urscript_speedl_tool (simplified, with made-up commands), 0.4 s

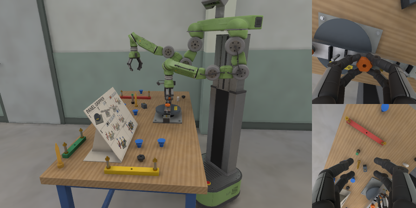R -185 269 1691, 0 100 0, 91 0 41, 48, tips 19 -32 147, 18 32 147, -18 32 147, -18 -32 147. L 87 454 1409, 0 100 0, -12 0 99, 10, tips 22 12 144, 18 -15 145, -18 -11 144, -18 13 145. Base. Camera 572, -1 33 94, 100 2 0

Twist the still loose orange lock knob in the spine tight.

right: speedl(in_tool([0.000, 0.000, 0.000, 0.00, 0.00, 0.00]), a=5)
right: rq_move(157)
right: set_thumb([0.000, 0.000, 0.000])
right: set_index([0.000, 0.000, 0.000])
right: set_middle([0.000, 0.000, 0.000])
right: set_ring([0.000, 0.000, 0.000])
left: speedl(in_tool([0.000, 0.000, 0.001, -0.01, 0.01, 0.88]), a=5)
left: rq_move(255)
left: set_thumb([0.001, 0.003, 0.003])
left: set_index([0.000, 0.000, 0.000])
left: set_middle([0.000, 0.000, 0.000])
left: set_ring([0.000, 0.000, 0.000])
set_base([0.000, 0.000, 0.000])
